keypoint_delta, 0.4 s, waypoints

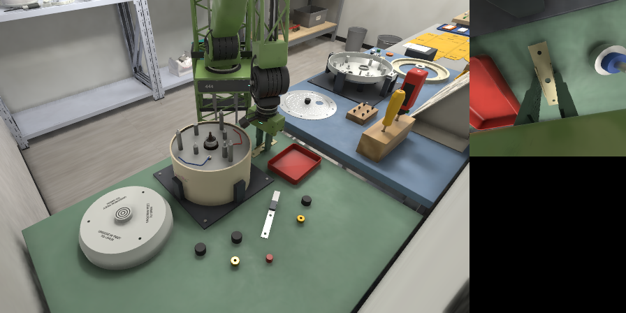R 97 590 722, 0 100 0, -70 0 71, 25. Base. Camera 585, 0 66 75, 100 0 0

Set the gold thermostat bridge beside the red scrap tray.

R500500500511500489489500511 B500500499
